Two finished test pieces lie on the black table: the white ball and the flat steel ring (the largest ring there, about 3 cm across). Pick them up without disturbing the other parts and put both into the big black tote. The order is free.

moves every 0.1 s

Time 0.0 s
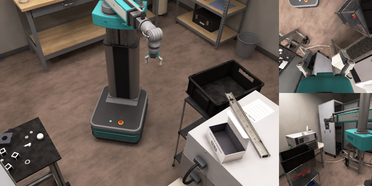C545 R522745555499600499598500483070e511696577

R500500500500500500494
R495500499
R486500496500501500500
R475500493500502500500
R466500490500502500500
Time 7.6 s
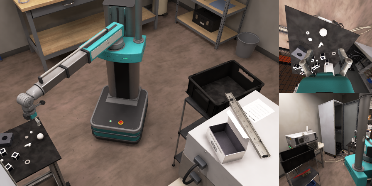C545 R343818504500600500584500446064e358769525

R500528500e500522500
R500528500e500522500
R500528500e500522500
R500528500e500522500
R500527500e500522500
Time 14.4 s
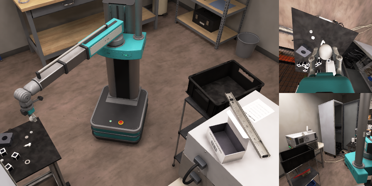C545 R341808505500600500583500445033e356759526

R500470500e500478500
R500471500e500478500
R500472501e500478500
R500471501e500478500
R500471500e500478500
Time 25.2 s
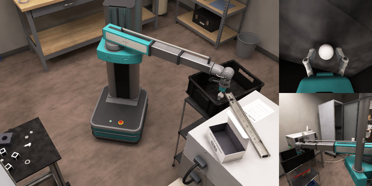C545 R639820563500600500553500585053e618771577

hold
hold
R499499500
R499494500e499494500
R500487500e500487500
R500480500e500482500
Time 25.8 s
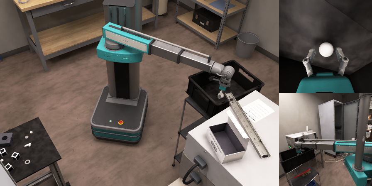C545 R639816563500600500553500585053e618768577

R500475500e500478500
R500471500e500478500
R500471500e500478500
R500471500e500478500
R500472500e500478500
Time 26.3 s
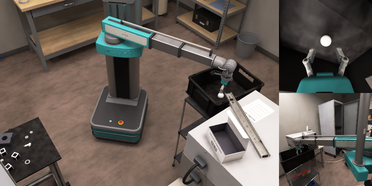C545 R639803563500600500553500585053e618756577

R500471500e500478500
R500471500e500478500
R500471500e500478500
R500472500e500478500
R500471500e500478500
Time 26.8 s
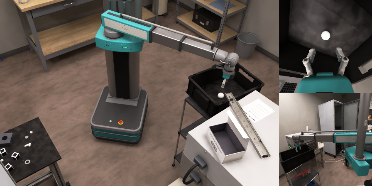C545 R639791563500600500553500585053e618743577

R500472500e500478500
R500475500e500478500
R500481500e500481500
R500489500e500489500
hold
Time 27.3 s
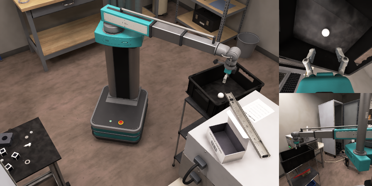C545 R639782563500600500553500585053e618733577

hold
hold
hold
R491500497500501500500
R481500494500503500500
R470500490500506500500
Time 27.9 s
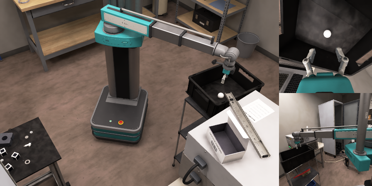C545 R636782562500600500555500584053e615733576

R462500487500507500500
R454500485500508500500
R450499484500509500500
R449499483500510500500
R449500482500510500500
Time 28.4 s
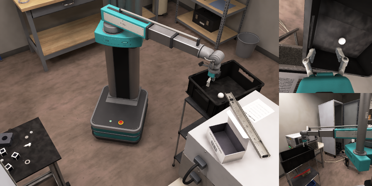C545 R611782554500600500567500574053e591733570

R449500482500509501500
R449500483500509501500
R450500483500510500500
R449500483500510500500
R449500483499509501500
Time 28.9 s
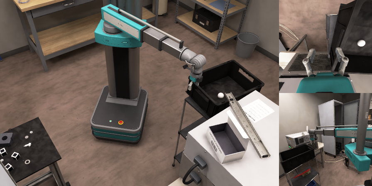C545 R582782544501600501580499560053e565733563

R449500483499509501500
R450500483500509500500
R449500483500509500500
R449500483500510501500
R449500483500510501500
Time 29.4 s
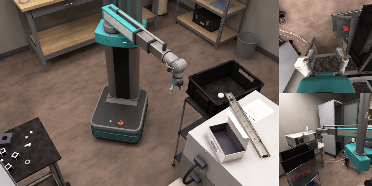C545 R554782535500600500589500545053e540733556

R450500483500509500500
R450500483500509500500
R449500483500510501500
R449500482500510501500
R449500482499509501500
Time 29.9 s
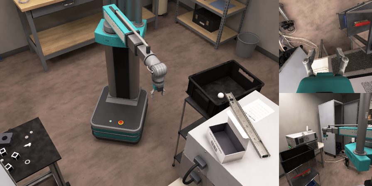C545 R526782526500600501596499528053e516733549

R450500483499509500500
R450500483500509500500
R449500483500509501500
R449500483500510501500
R449500483500510501500
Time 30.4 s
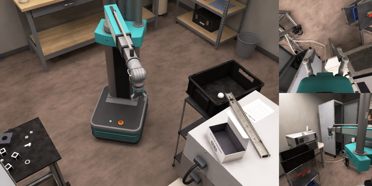C545 R498782516500600500599500511053e492733541

R450500482500509500500
R450500482500509500500
R449500483500510501500
R449500483500510501500
R450500483499509501500
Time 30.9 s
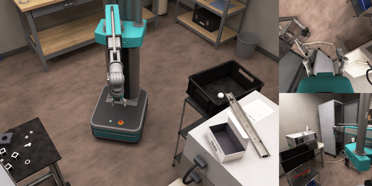C545 R469782507501600501600500492053e468733532

R450500483499509501500
R449500483500509500500
R449500482500509500500
R449500482500510501500
R450500483500510501500
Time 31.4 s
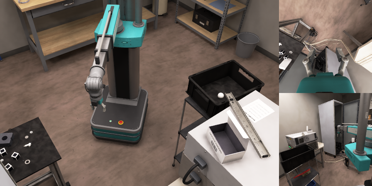C545 R441782498500600500597500475053e444733523

R449500483500509500500
R449500483500509500500
R449500483500509501500
R450500483500510501500
R450500483500510500500
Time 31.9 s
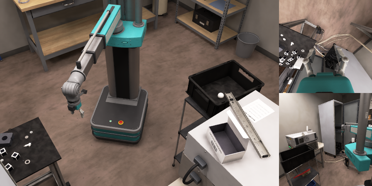C545 R413782489500600500591500458053e419733513

R449500482500509500500
R449500482500509501500
R449500483500510501500
R449500483500510501500
R449500483500509500500
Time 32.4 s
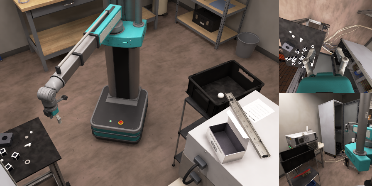C545 R385782479500600501581500442053e394733503

R450500483500509500500
R449500483500509501500
R449500483500509501500
R449500483499509500500
R449500483499510500500
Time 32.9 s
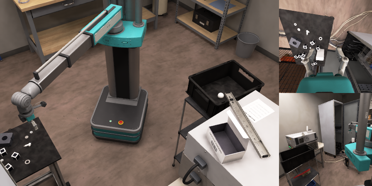C545 R356782470500600500570500429053e368733492

R451500483500510500500
R457500485500508501500
R464500488500506501500
R474500492500505500500
R482500494500503500500
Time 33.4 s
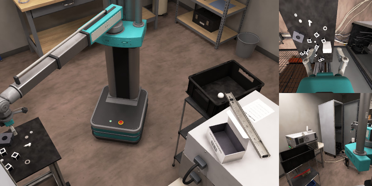C545 R335782463500600500559500419053e348733484

R491500497
R497499500500501500500
hold
hold
hold
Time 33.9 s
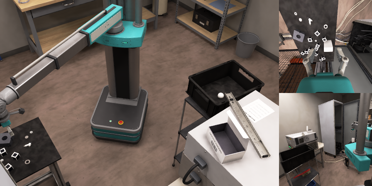C545 R332782462500600500558500418053e345733483

R501502500
R500506500e501506500
R500511500e501511500
R500516500e501516500
R500520500e501520500
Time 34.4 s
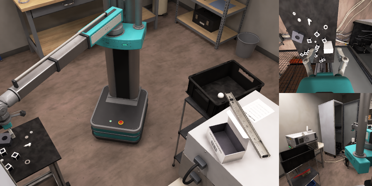C545 R332788462500600500558500418053e345738483

R500524500e501521500
R500527500e501522500
R500528500e501522500
R500528500e501522500
R500528500e501522500
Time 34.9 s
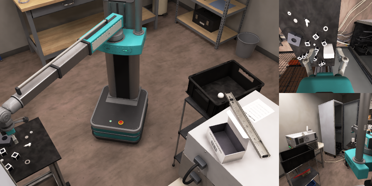C545 R332800462500600500558500418053e346750483

R500529500e501522500
R500528500e501522500
R500528500e501522500
R500528500e501522501
R500528500e501522501
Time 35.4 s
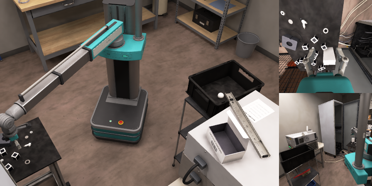C545 R332813462500600500558500418053e346763483

R500528501e501522501
R500528501e501522501
R500529500e501522500
R500528500e501522500
R500528500e501522500
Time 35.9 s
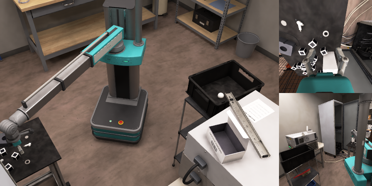C545 R332825462500600500558500418053e346775483

R500528500e501522500
R500528500e501522500
R500527500e501522500
R500528500e501522500
R500528500e501522500
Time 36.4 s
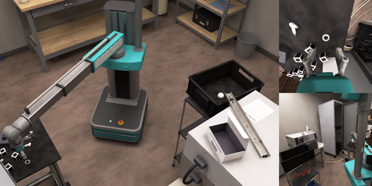C545 R332838462500600500558500418053e346788483

R500525500e501522501
R500520500e500521501
R500514501e500514501
R500506501e501507501
hold
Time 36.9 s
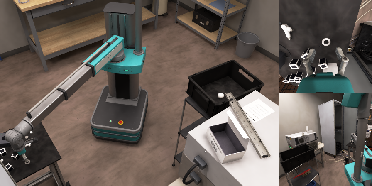C545 R332845462500600500558500418053e346797483

hold
R500500498
R501500496
hold
hold
hold
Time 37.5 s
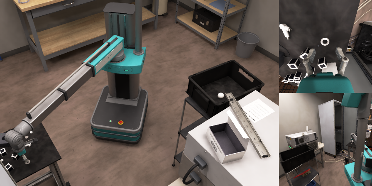C545 R333845461500600500558500418053e346797482

hold
R500500500
R500504500e501505500
R500513500e501513500
R500521500e501520500
R500523500e501522500
R500520500e500521500
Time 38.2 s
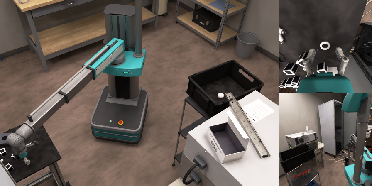C545 R333853461500600500558500418053e346804482

R500514500e500514500
hold
hold
hold
hold
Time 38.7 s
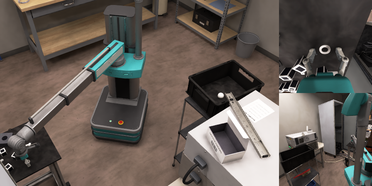C545 R333857461500600500558500418053e346808482

R500500500500500500473
hold
hold
hold
hold
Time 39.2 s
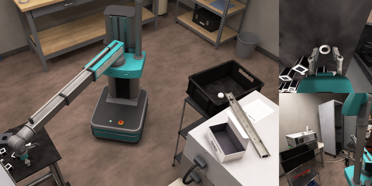C545 R333857461500600500558500418031e346808482

hold
R500500500500500500492
hold
hold
hold
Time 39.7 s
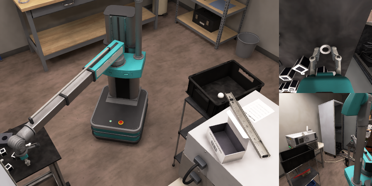C545 R333857461500600500558500418030e346808482

R500500500500500500504
hold
hold
R500499500
R500497500
R500493500e501494501
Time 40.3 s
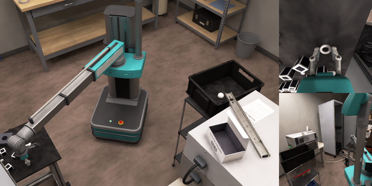C545 R333856461500600500558500418030e346807482

R500489501e501489501
R500485501e501485501
R500481500e500482501
R500477500e500479500
R500474500e501478500
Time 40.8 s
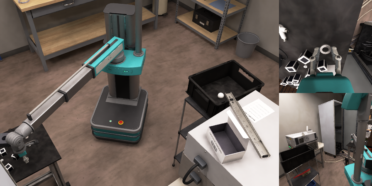C545 R333848461500600500558500418030e346799482

R500472500e501478500
R500471500e500478500
R500472500e501478501
R500471500e501478501
R500471500e501478501
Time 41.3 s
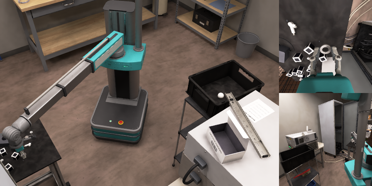C545 R333835461500600500558500418030e346786482

R500472501e501478501
R500472501e501478501
R500472500e500478500
R500472500e500478500
R500472500e501478500
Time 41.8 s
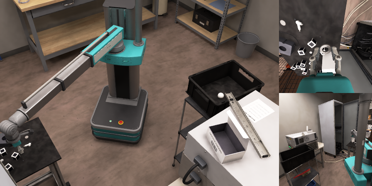C545 R333823461500600500558500418030e346774482

R500471500e501478500
R500471500e501478500
R500472500e501478501
R500472500e501478501
R500471500e501478501
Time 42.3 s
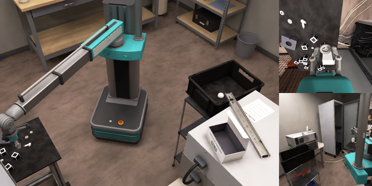C545 R333810461500600500558500418030e346761482

R500471500e501478501
R500471501e501478501
R500471501e501478501
R500471500e500478501
R500471500e500478500
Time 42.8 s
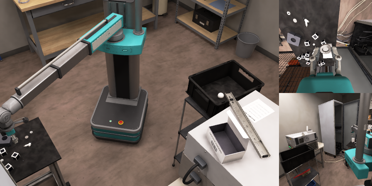C545 R333798461500600500558500418030e346749482

R500471500e501478500
R500472500e501478500
R500473500e501478500
R500475500e501478501
R500479500e501480501
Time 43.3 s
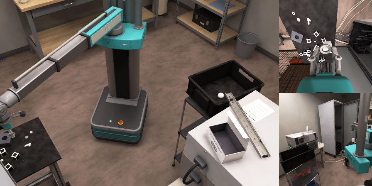C545 R333785461500600500558500418030e346736482

R500485501e501485501
R500492501e501492501
R500497500
hold
hold
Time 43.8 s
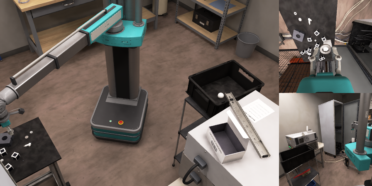C545 R333781461500600500558500418030e346732482

R509500503500498500500
R519499507500496500500
R530499511500495501500
R537500514500494500500
R545500517500492500500
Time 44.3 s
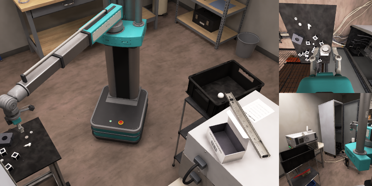C545 R347781466500600500565500424030e357732487

R549500518500491500500
R551499518500491500500
R551500518500491499500
R551500518500490499500
R551500519500491500500
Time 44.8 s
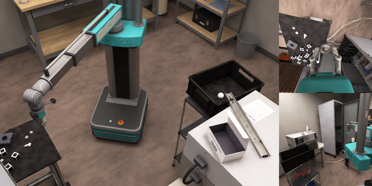C545 R375781476500600500578500437030e383732498

R551500519500491500500
R551500518500491500500
R550500518500491499500
R551500518500491499500
R551500518500490500500
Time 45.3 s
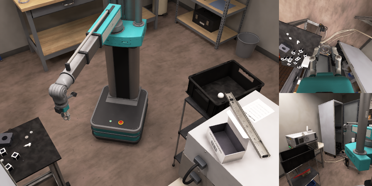C545 R403781485500600500587500451030e408732509

R550500518500490500500
R550500519500491499500
R551500519500491499500
R551500518500491500500
R551500518500491500500
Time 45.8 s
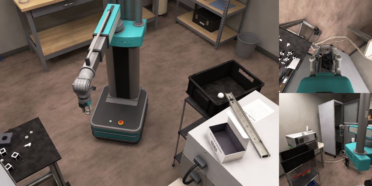C545 R432781495499600500595500467030e433732519

R550500518500491499500
R550500518500491499500
R551500518500491500500
R551500518501491500500
R550500518501491499500
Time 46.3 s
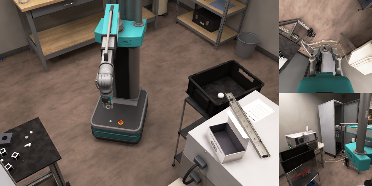C545 R460781505500600500599500484030e457732529

R550500518500491499500
R551500519500490500500
R551500519500490500500
R550500518500491499500
R550500518500491499500
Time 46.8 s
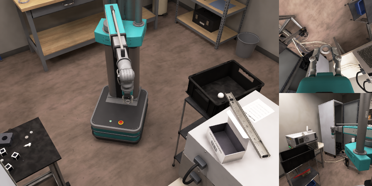C545 R488781515500600500600500502030e481732539

R551500518500491499500
R551500518500491500500
R550500518500491500500
R550500518500491499500
R550500518500491499500
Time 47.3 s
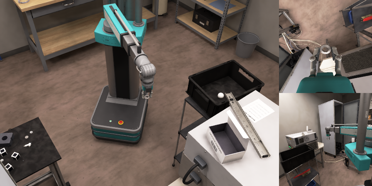C545 R516781525500600500598500520030e505732548

R551500518501491499500
R551500518501491500500
R550500517500491500500
R550500518500491499500
R550500518500491499500
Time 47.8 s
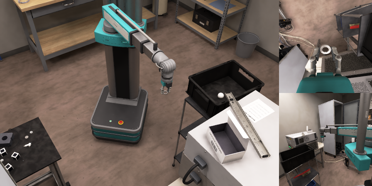C545 R544781535500600500593500536030e529732556

R551500518500490500500
R551500518500490500500
R551500518500491499500
R550500517501491499500
R550500517501491499500
